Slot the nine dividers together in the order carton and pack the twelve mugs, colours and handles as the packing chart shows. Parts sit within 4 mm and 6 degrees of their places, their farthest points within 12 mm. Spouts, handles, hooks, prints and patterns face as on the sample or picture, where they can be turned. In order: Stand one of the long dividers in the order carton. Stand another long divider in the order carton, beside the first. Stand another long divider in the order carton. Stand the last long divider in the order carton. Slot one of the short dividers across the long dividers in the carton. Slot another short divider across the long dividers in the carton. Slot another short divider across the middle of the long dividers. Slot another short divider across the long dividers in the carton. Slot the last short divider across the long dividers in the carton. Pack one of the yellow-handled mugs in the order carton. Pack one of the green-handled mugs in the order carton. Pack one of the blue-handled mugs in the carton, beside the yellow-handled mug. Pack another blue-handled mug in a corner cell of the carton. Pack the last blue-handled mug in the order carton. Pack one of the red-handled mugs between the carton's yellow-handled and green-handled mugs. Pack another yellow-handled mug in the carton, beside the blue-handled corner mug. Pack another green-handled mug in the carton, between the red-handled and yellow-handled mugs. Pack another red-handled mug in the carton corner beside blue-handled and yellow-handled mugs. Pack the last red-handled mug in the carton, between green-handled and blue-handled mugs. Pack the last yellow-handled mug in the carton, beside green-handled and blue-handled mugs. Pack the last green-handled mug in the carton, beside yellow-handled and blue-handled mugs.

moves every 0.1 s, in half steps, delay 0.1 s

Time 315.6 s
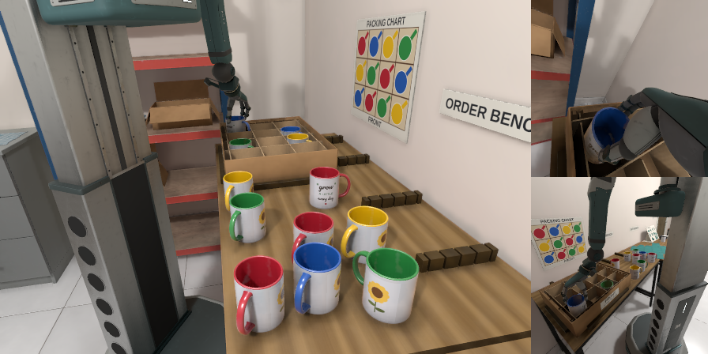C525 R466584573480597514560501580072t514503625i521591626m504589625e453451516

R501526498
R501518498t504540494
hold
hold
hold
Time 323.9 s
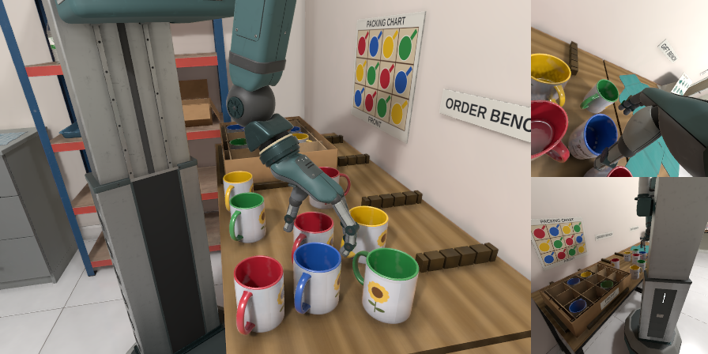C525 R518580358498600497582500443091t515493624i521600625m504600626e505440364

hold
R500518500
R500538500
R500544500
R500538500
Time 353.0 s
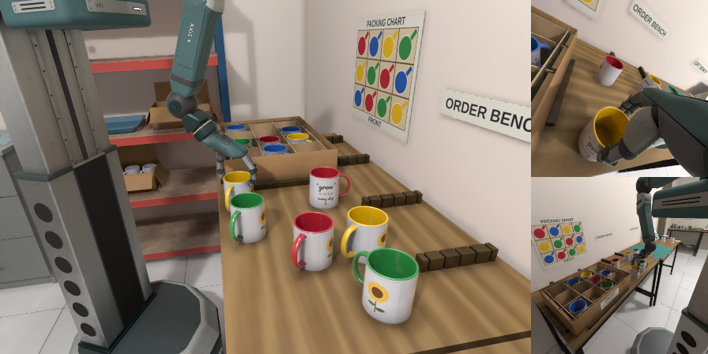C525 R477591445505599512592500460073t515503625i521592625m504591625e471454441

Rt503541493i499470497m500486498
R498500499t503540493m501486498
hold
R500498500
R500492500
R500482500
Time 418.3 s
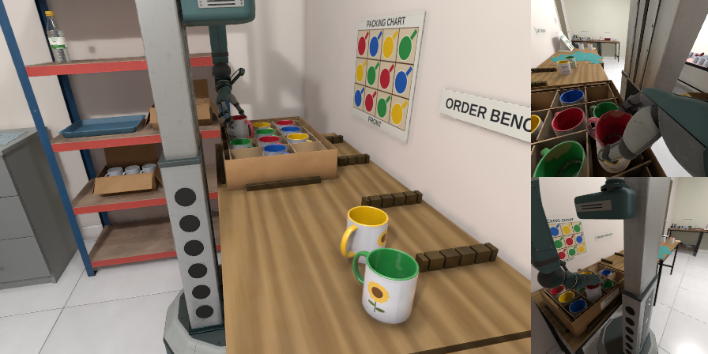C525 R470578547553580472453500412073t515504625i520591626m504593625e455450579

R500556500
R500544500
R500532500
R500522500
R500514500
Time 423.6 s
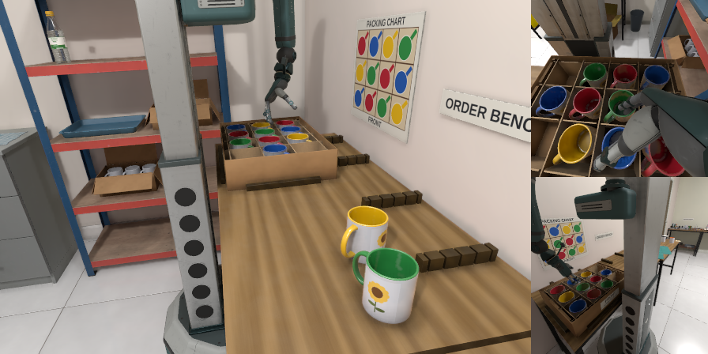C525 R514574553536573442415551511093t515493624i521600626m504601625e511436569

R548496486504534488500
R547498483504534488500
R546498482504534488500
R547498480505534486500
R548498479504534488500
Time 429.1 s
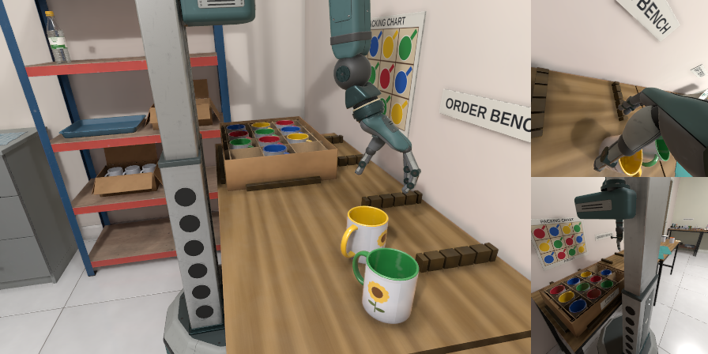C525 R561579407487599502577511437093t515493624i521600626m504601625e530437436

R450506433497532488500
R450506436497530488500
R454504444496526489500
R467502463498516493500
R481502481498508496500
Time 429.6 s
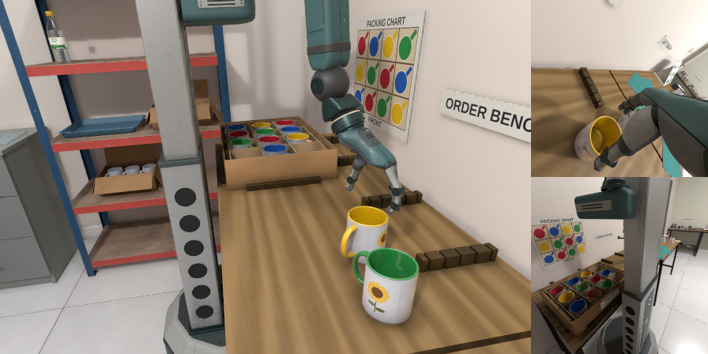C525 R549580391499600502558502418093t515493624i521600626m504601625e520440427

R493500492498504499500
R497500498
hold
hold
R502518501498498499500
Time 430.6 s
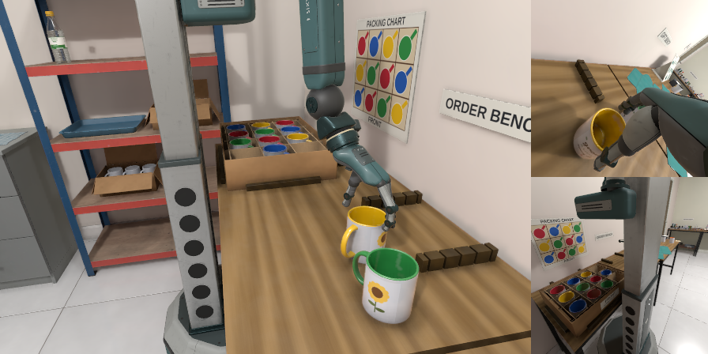C525 R548589389500600501556500417093t515493624i521600626m504601625e519450425

R500510500
hold
hold
Rt500506500i500496499m500494500
Rt500512500i500490499m500488500
Ri500490499m500488500
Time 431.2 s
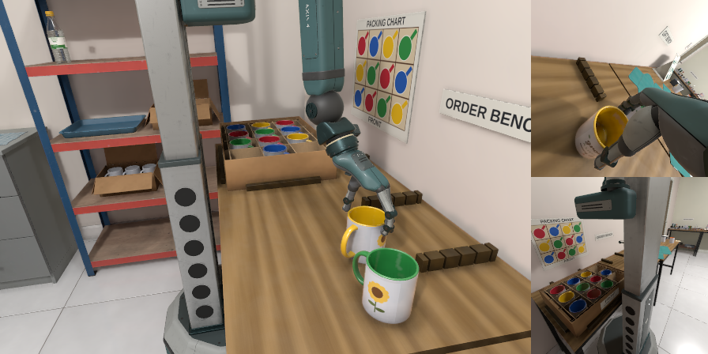C525 R548591389501600501556500417086t515496625i521597626m504598625e519452425

Rt500510500i500490500m500490500
Rt500501500i500498500m499500500
Rt501516501i500490501m500497500
Rt502532498i499481500m500492499
Rt502543494i499473498m500487498
Ri499472498
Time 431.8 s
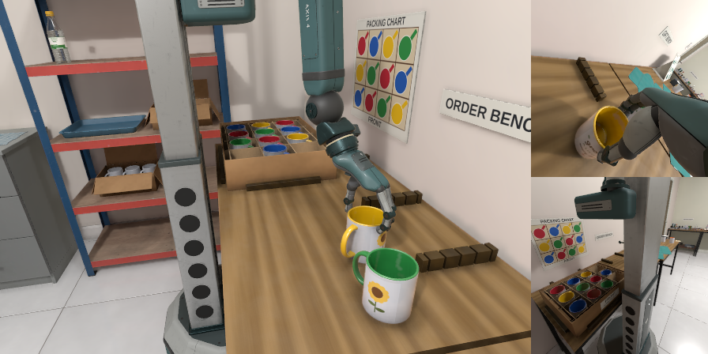C525 R548591390501600501556500417074t515502625i521592625m504590625e519452425

Rt503541493i499470497m500486498
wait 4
R502498501
hold
hold
hold
R499492502
R499480502
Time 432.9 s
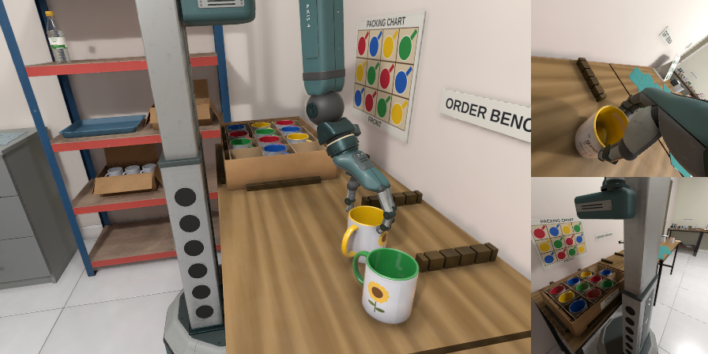C525 R548591390501600501556500417072t515504625i521592625m503589625e519452425

R500456500
R501430498
R500412500
R500406500
R500412500
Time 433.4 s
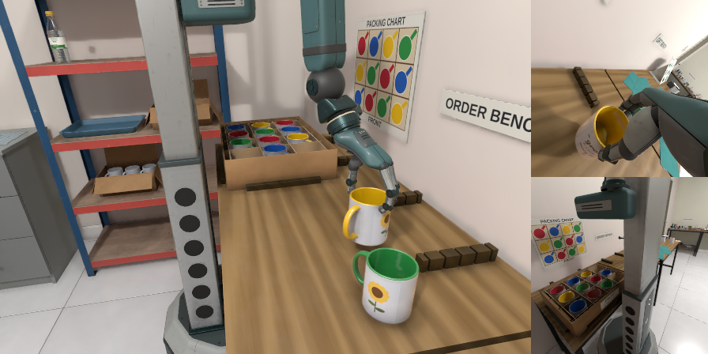C525 R548574390501600501556500417072t515504625i521592625m503589625e518433426

R500424500
R500444500
R500466500t502541493m501486498
R500484500
hold
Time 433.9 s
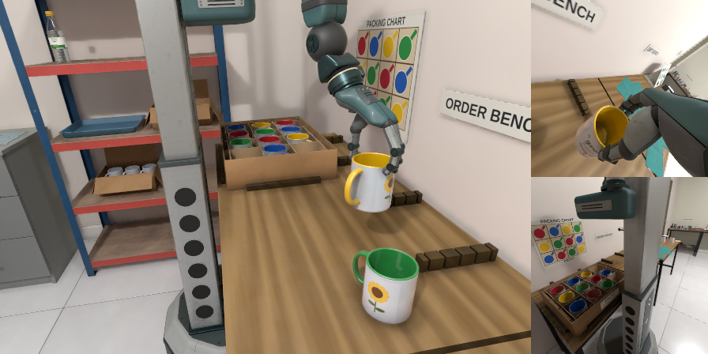C525 R548559390501600501556500417072t515504625i521592625m503589625e516421429

hold
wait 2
R502498501 B499500501
B496500504
B493500510
R497496500 B489500517
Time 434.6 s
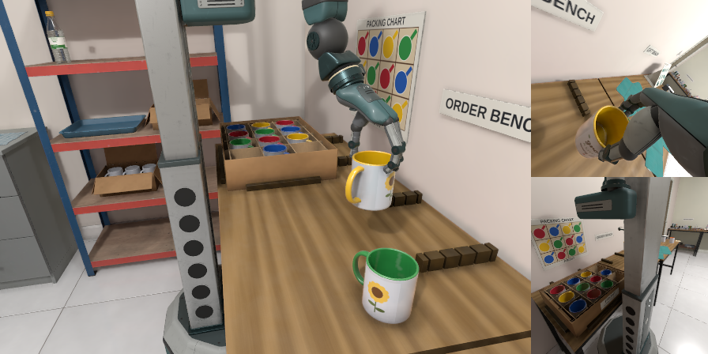C525 R549559390501600501557500418072t514504625i521592625m504589625e516421429

B484500523
R499498502 B480499529
R499498502 B477499534
B474499538
B470499542
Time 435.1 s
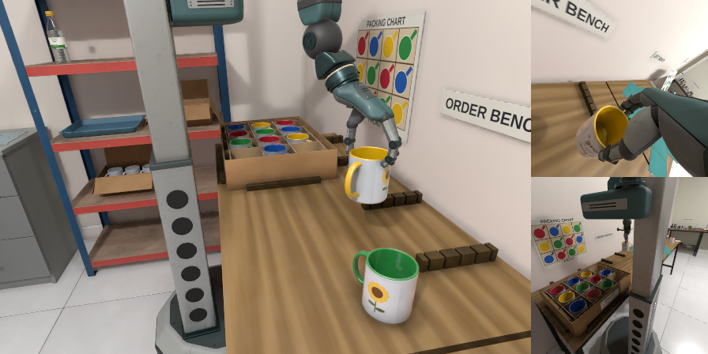C525 R549559397501600501564500423072t514504625i521591625m504589625e513421433

B466498548
B463498553
B460498556
B458498560
R502498501 B455497565
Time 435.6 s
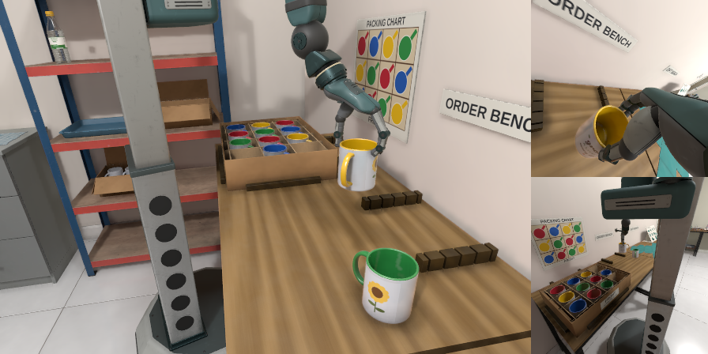C525 R546559411500600501577500436072t514504625i521591625m504589625e504421440

R500498503498498499500 B452497569
B450497570
R498498499500500500500 B448496573
B446496577
B445496578
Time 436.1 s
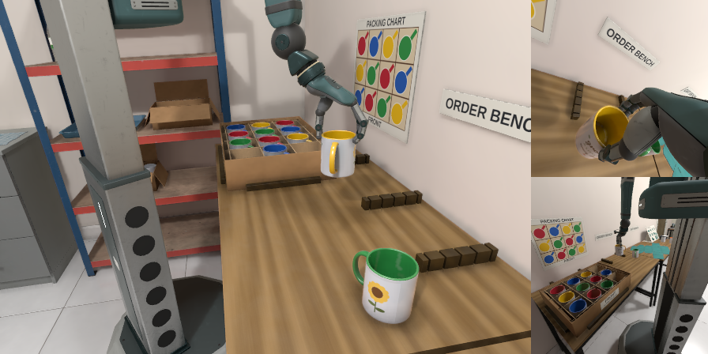C525 R539559431501600500592500460072t514504625i521591625m504589625e491421447

B443495580
B442495583
B441495582
B441495581
B441495583
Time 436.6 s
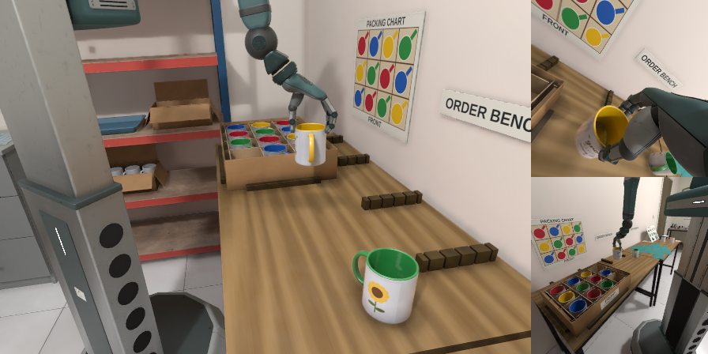C525 R523559451500600501600500493072t514504625i521591625m504589625e470421450

B441495583
B441495583
B441495583
B442495581
B444495579
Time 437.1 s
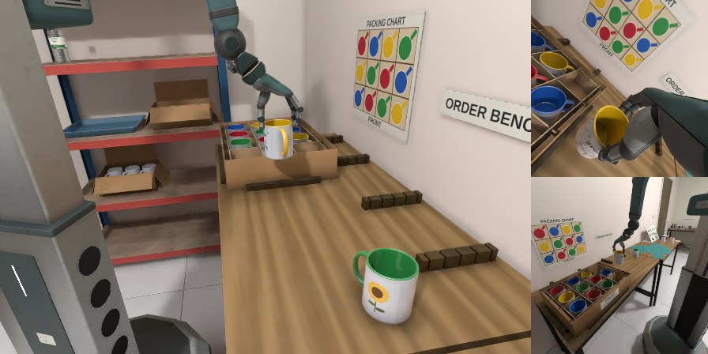C525 R504559463500600501597500522072t514504625i521591625m504589625e456421448

B445495578
B446495576
B448495572
B450496569
B452496565
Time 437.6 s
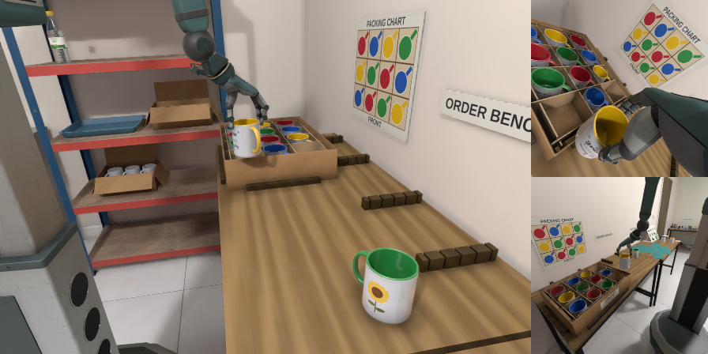C525 R479559470500600501585500553072t514504625i521591625m504589625e438421439

B455496562
Rt504541493m501486498 B458496558
B460497552
R500498500 B463497546
B467498542
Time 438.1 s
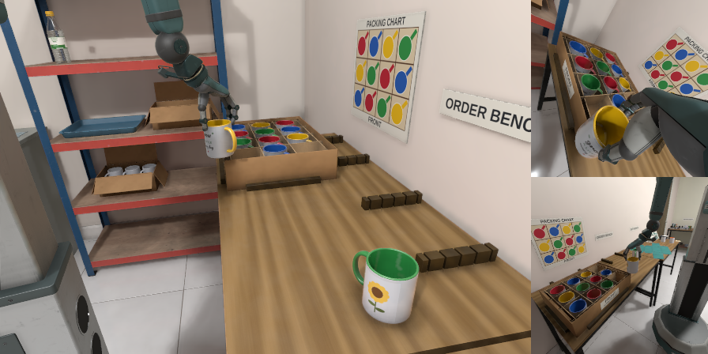C525 R461559470500600501569500572072t515504625i521591625m504589625e428421430

B470498537
B473498531
R500498500 B477499526
B481499520
R502498501 B485499517
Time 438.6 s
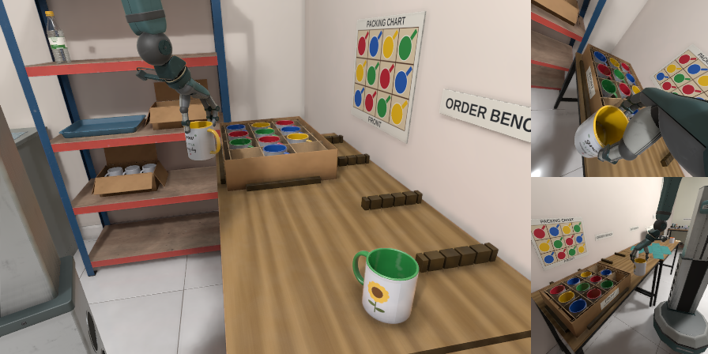C525 R451559467500600501559500581072t515503625i521591625m504589625e425421424

B488499514
B492499509
B496499505
hold
hold
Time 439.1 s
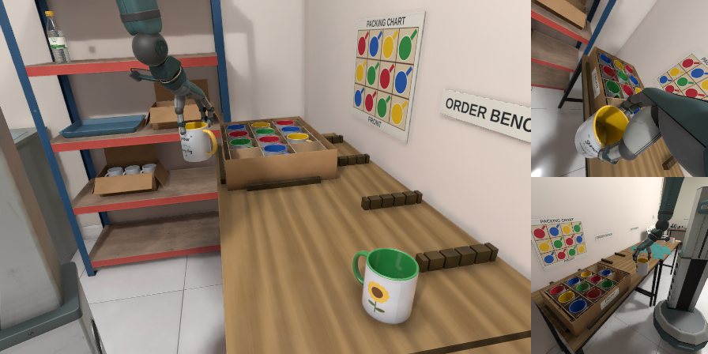C525 R448559465500600501555500584072t515503625i521591625m504589625e424421420

hold
hold
hold
hold
hold
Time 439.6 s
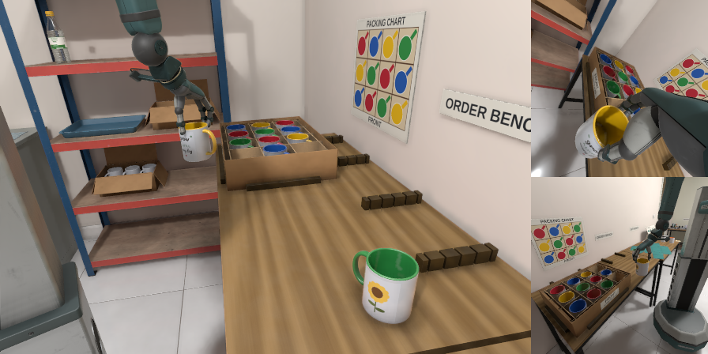C525 R448559465500600501555500584072t515504625i521591625m504589625e424421421

hold
hold
R505498504 B500500500
R512498511
R529500529500502500500
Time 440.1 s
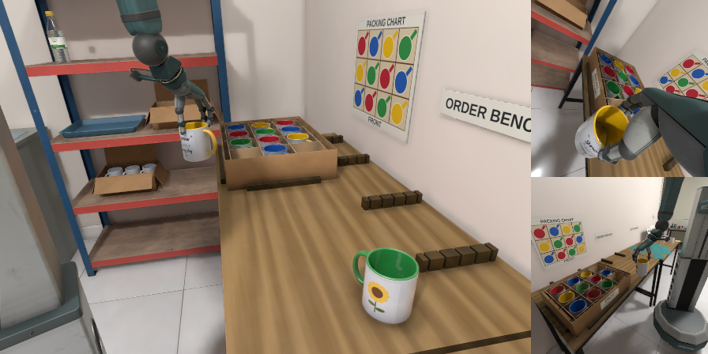C525 R448559466500600500555500584072t515503625i521591625m504589625e424421421

R547500547500504500500
R564500562500504500500
R573500569500504500500
R576500569500506500500
R576500569502506501500
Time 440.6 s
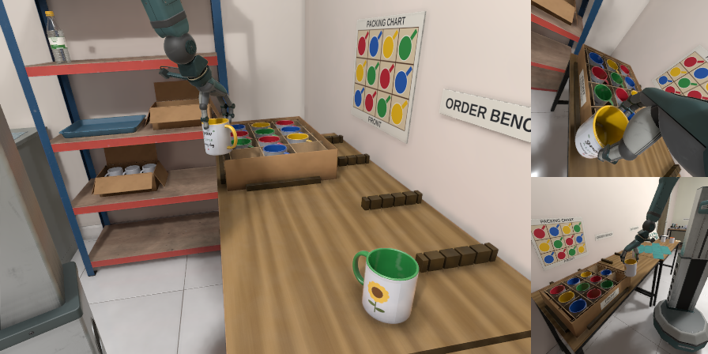C525 R463560481499600500557501582072t515503625i521591625m504589625e427428421

R569500561
R560500550501504498500
R542498531
R521496515
R506496505
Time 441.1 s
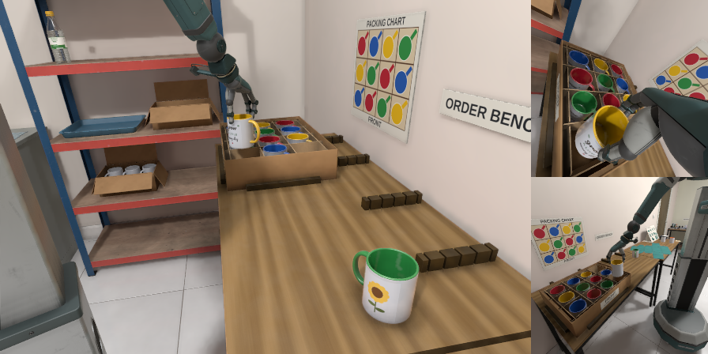C525 R479561495498600500560501580072t515504625i521591625m504589625e430443421

hold
hold
R498512499
R498524499
R498528499t502541493m502486498
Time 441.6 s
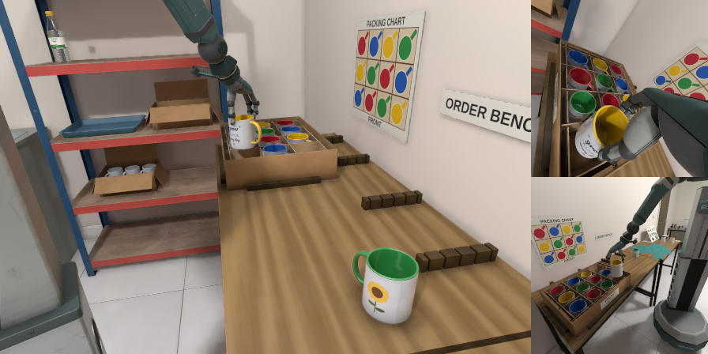C525 R479563495499600500560501580072t515503625i521591625m504589625e430444421

R500530500
R500546500
R498562499
R498570499
R500568500503502500500
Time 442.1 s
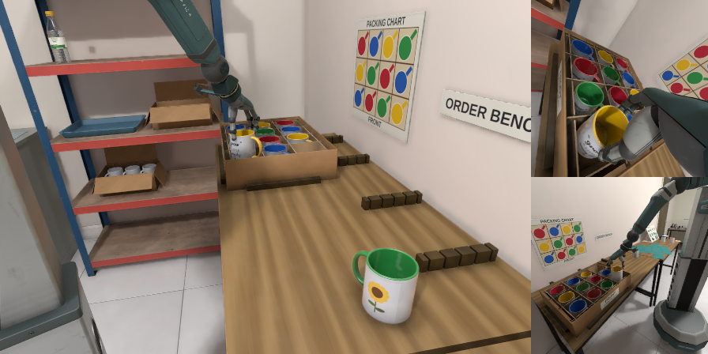C525 R479578495498600500560501580072t515503625i522591625m505589625e430461421

R500556500
R500542497501500498500
R500528500
R500518500
R500506500
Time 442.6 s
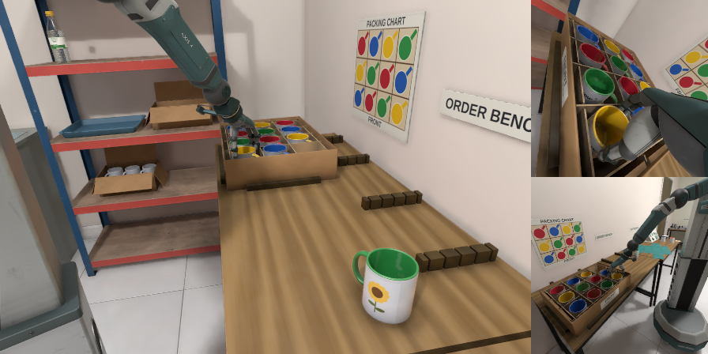C525 R479589495499600501561500580072t514503625i522591625m505589625e428474418

hold
hold
R500500500t502532497i498478499m500489499
Rt501511500i499493500m500496500
Rt500499500i500501500m500501500
Rt500497500i500503500m501503500
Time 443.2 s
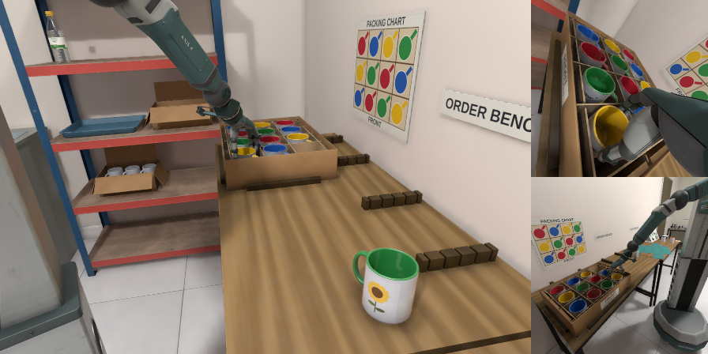C525 R479590495499600501561500580074t515502624i521592625m505590625e427476418

Rt500496500i500505500m501505500
Rt500493500i500507500m500508500
Rt501495500i500503500m499506500
Rt501498500m499503500
Rt500501500i500498500m499500500
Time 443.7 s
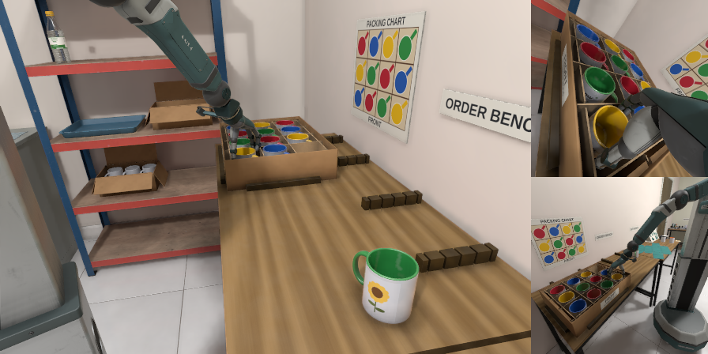C525 R479590495499600501561500580089t515495624i522599625m505598625e428476418

hold
Rt500501500
hold
hold
R500490500
R500476500t500497500i500503500m500503500
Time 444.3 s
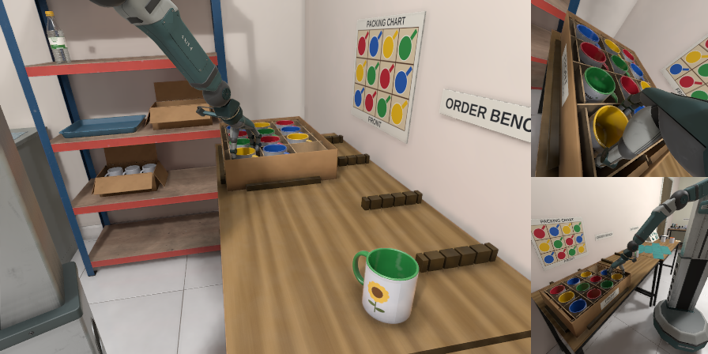C525 R479590495499600501561500580086t515496624i521597625m504598625e428475418

R500452500
R498432499m500502500
R500436500
R500456500
R500478500
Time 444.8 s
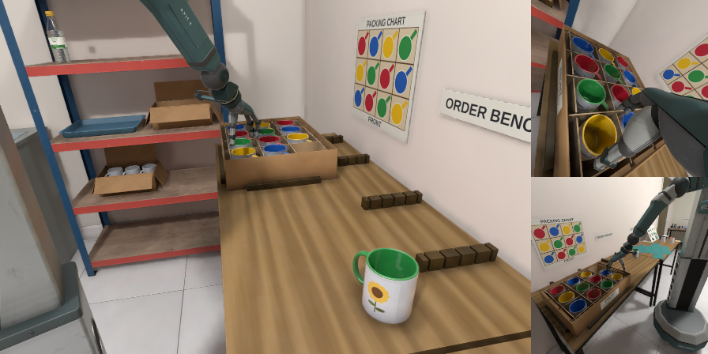C525 R479576495499600501561499580092t515493624i522600625m504600625e430457421

hold
hold
hold
hold
B504500495
B515500482
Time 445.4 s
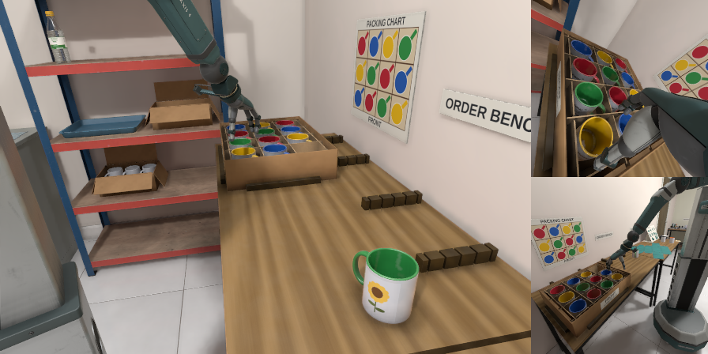C525 R479574495499600501561500580092t515493624i522600625m504600625e430456421

B530499464
R499502504 B543498451
B549498445
B548498447
B541499453
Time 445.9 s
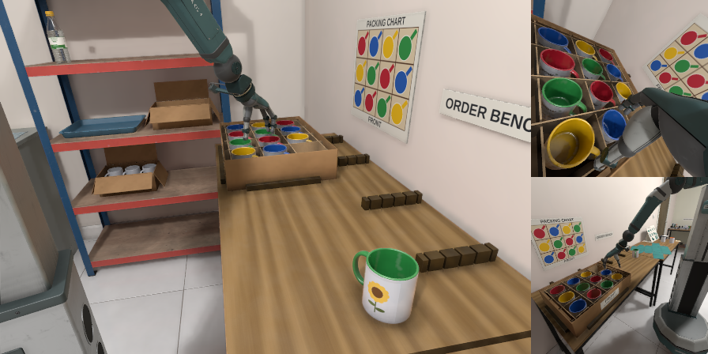C525 R493574495499600501572500570092t515493624i522600625m504600625e433456429

B528499466
B512500483
R500498497 B497500491
R498498496 B485500483
R501498496 B474501466
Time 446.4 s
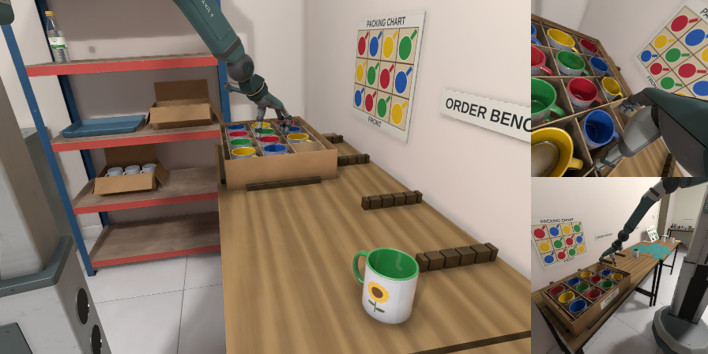C525 R503574493499600501579500562092t515493624i522600625m504600625e438456432

B465502451
R502500497 B457503442
B451503436
R500498497 B446504431
B443504427
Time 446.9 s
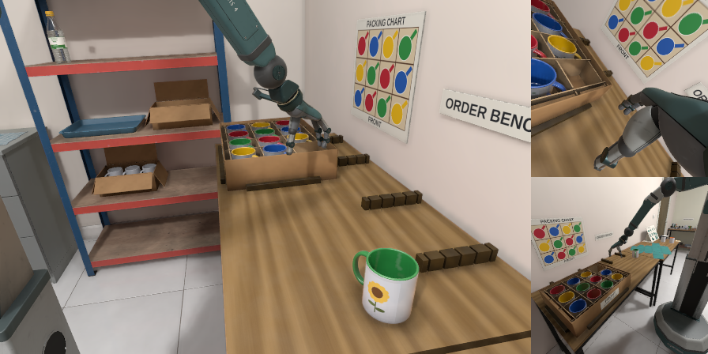C525 R528575449499600501588500547092t515493624i522600625m504600625e452457403

B441504426
B442504428
B446504432
B452503440
B459503450
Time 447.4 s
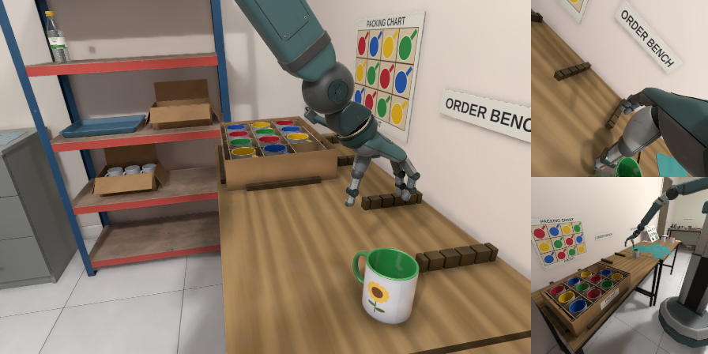C525 R551574367500600502598500518092t515493624i522600625m504600625e465457341

R498500503 B468502460
B478501473
R499500504 B488501487
R501500506
hold
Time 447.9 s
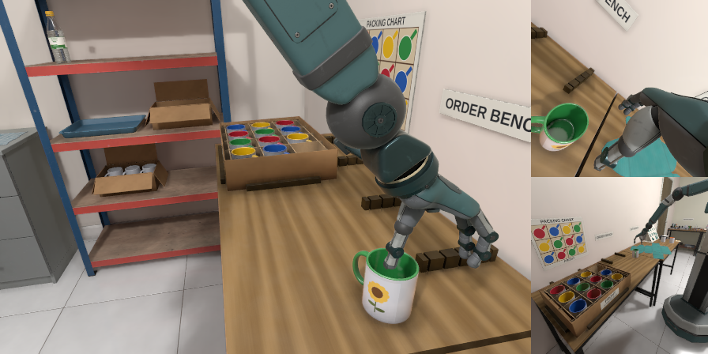C525 R553574335500600502600500508092t515493624i522600625m504600625e465456323

hold
hold
hold
hold
hold
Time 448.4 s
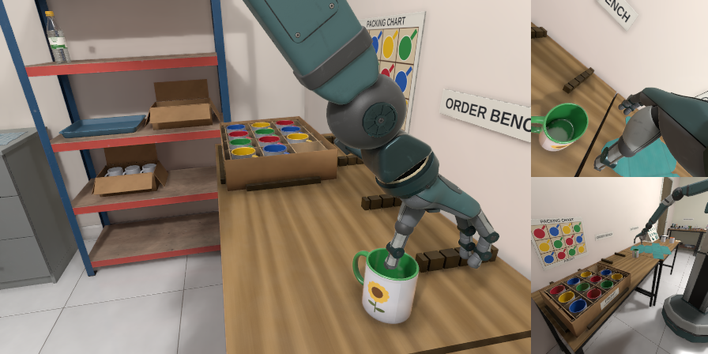C525 R553574335500600502600500508092t515493624i522600625m504600625e465456323

R499500502498498499500 B500500500
R498502506497494498500
R496504515494488498500
R493506522490480497500
R493508527485474494500
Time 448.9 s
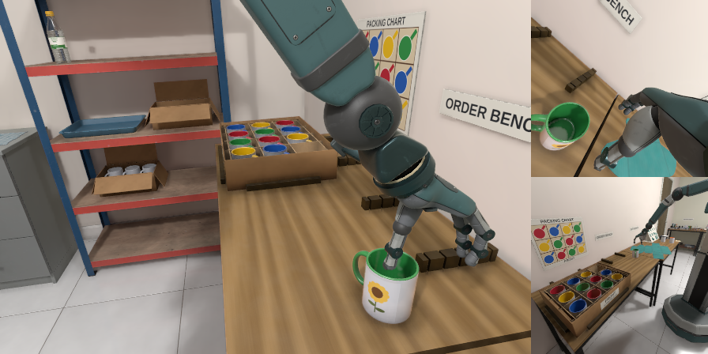C525 R552575337501600499599499512092t515493624i522600625m504600625e465457324

R492508531483472493500
R491508533482472494500
R491510533482472494500
R489510532483472493500
R488510533483472493500
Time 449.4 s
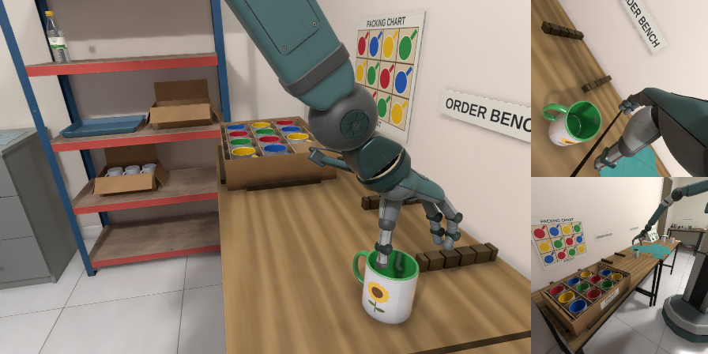C525 R550577345511598483591497540092t515493624i522600625m504600625e464458330

R488510533482472491500
R489510532482472491500
R489510529483474493500
R489508524486478495500
R493504517491486496500
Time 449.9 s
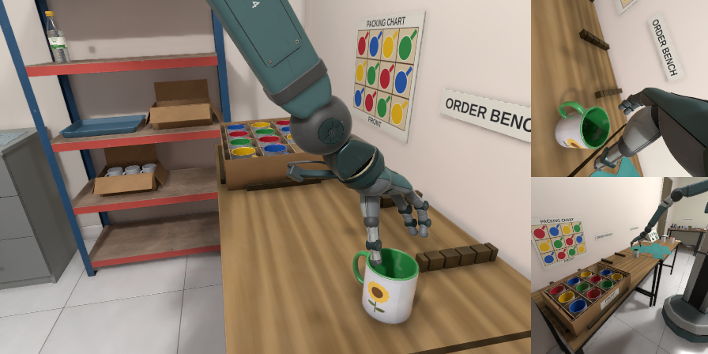C525 R548580352523593473579498561092t515493624i522600625m504600625e463459334

R496502509
R499502504498498499500
hold
hold
hold
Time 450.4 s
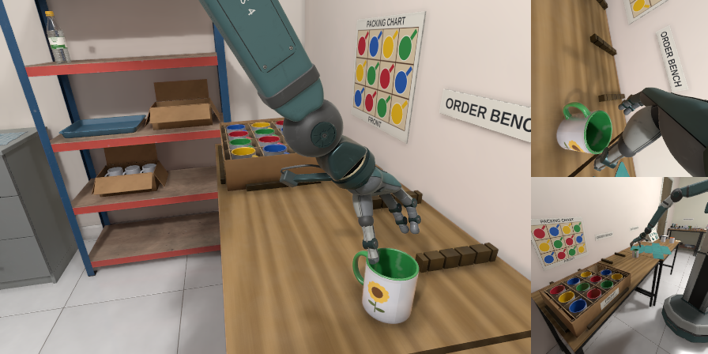C525 R547580355527592470575500567092t515493624i522600625m504600625e463460335

R500518500
R499536502498498499500
R499542502
R500538500
R500530500
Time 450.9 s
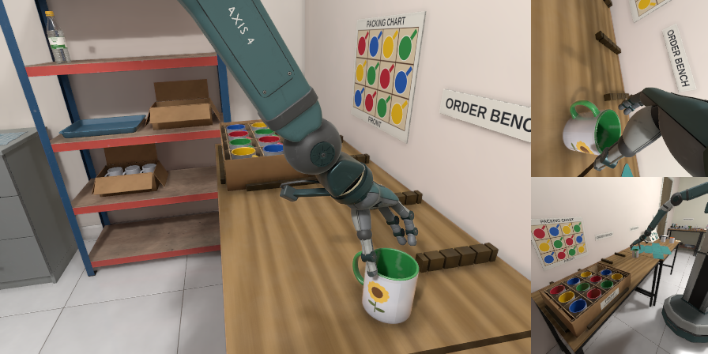C525 R547589355527591470574500567092t515493624i522600625m504600625e461469335

R500520500
R499510502
hold
R500500500
Rt500506500i500493500m500494500
Rt500512500i500487500m500488500
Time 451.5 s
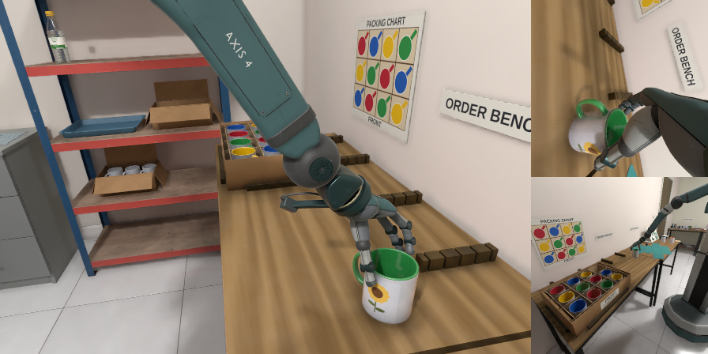C525 R547591355528591470574500567092t515493624i522600625m504600625e460473335

Rt500511500i500487500m500488500
Rt500510500i500495500m500494500
Rt500507501i499496501m500499500
Rt501524500i499487500m500495499
Rt502538497i499476499m500488499
